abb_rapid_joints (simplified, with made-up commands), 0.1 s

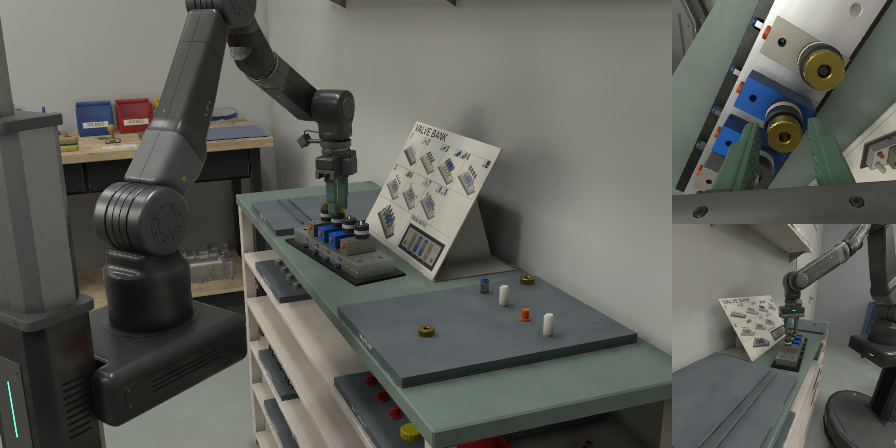R joints -6 42 79 0 59 88, 599 -9 114, 0 0 -100, 99 14 0, 36. Torso joints 492. Base. Camera -715 -1007 548, 76 58 -28, 60 -80 -3
MoveAbsJ [-6.0,41.9,79.2,-0.1,58.7,88.1], v10, fine, tool0;
g_MoveTo 36.2;
Set_torso [492.5];
Set_base [0.0,0.0,0.0];

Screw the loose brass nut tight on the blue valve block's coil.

MoveAbsJ [-5.9,41.8,79.2,0.0,58.8,60.9], v10, fine, tool0;
Set_base [-0.1,-0.2,0.0];
